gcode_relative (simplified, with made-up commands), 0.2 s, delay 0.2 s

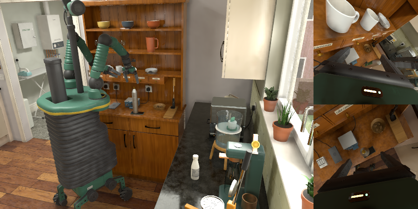R 494 -84 297, 30 7 -95, 25 -97 0, 105. L 505 141 315, 69 -49 -53, -30 -86 41, 110. Base. Camera -832 -1716 893, 66 66 -37, 70 -71 -3

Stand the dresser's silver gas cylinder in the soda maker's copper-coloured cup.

T1 G91 G1 X5.1 Y3.5 Z-27.0 A0.0 B0.0 C0.0 S85.0
